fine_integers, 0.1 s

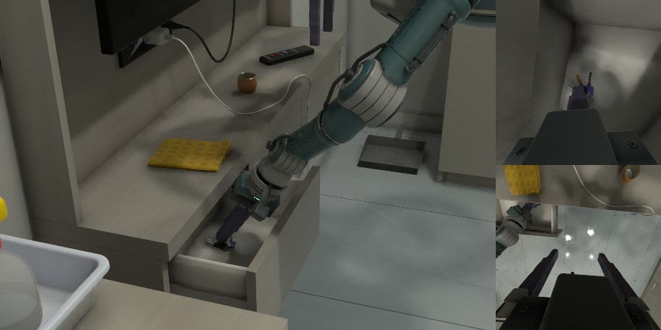R 295 17 349, 0 0 -100, 0 -100 0, 80. L 410 265 23, 57 0 -82, -77 -34 -53, 0. Camera -57 1306 762, 33 -82 -46, -93 -35 -3
29470,1697,34893,-31415,17,4,8000,40953,26502,2340,-22234,15557,-6883,0

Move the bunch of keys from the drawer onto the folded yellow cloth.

29468,1692,34910,-31416,18,2,8000,40815,26505,2290,-22330,15605,-6760,0
